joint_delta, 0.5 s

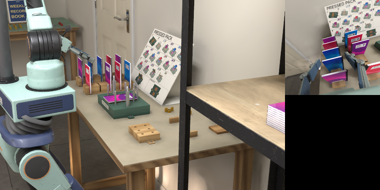R joints -81 52 -9 87 -65 57 129, 405 513 141, 83 -11 -55, -12 -99 0, 95. Torso joints 361. Camera -421 -1491 662, 47 82 -32, 87 -49 0

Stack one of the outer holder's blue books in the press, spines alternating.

R500499500501500499500477
